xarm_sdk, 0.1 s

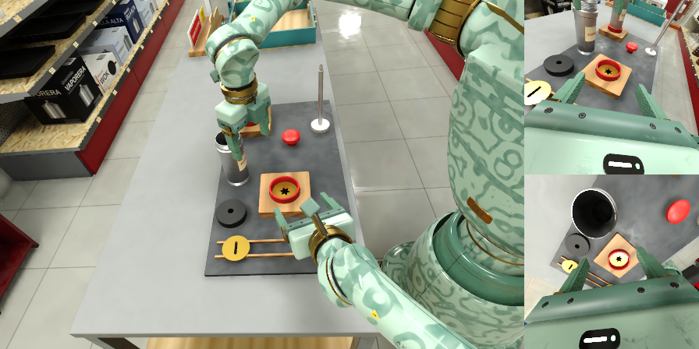R 536 -282 918, -1 1 -100, -84 -54 0, 84. L 487 -120 856, -2 -93 -37, -100 2 0, 90. Base. Camera 622 243 1383, -12 -67 -73, -94 31 -12
right.set_servo_cartesian([535.9, -282.2, 918.2, 179.9, 0.4, -57.3])
right.set_gripper_position(650)
left.set_servo_cartesian([486.7, -120.3, 855.8, 179.4, -68.4, -90.5])
left.set_gripper_position(695)
base.move(0.0, 0.0, 0.0)

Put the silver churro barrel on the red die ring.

right.set_servo_cartesian([557.9, -309.2, 938.3, 179.8, 0.2, -48.0])
left.set_servo_cartesian([486.8, -120.3, 855.9, 179.5, -68.4, -90.6])
base.move(0.0, 0.1, 0.0)
